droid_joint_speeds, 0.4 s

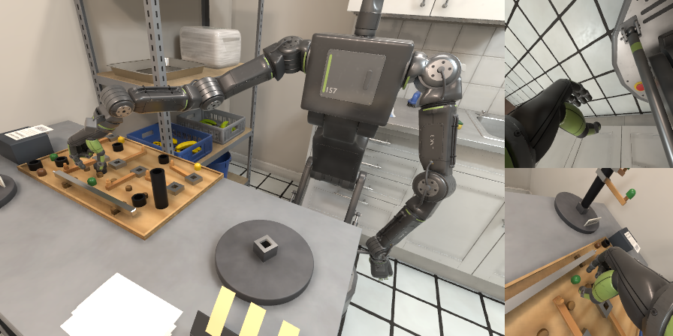R joints 55 39 -24 47 12 -74 53, 602 -582 920, 0 -3 -100, 45 -89 3, 20, tips 15 23 124, 15 71 125, 6 44 74, -10 40 66, -22 39 60. L joints 21 21 -118 42 68 -42 67, 44 282 462, -87 5 -49, -47 -40 79, 50, tips 15 -14 125, 21 -79 126, 4 -80 125, -12 -80 122, -28 -82 109. Torso joints 459. Base. Camera 961 108 1327, -77 -37 -51, -47 88 7

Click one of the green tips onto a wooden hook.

[-0.04, -0.06, 0.00, -0.22, -0.02, 0.24, 0.00, 0.80, 0.000, 0.000, 0.000, 0.000, 0.000, 0.000, 0.000, 0.000, 0.000, 0.000, 0.000, 0.000, 0.000, 0.000, 0.000, 0.00, 0.00, 0.00, 0.00, 0.00, 0.00, 0.00, 0.48, 0.000, 0.000, 0.000, 0.000, 0.000, 0.000, 0.000, 0.000, 0.000, 0.000, 0.000, 0.000, 0.000, 0.000, 0.000, 0.000, 0.000, 0.000, 0.000]
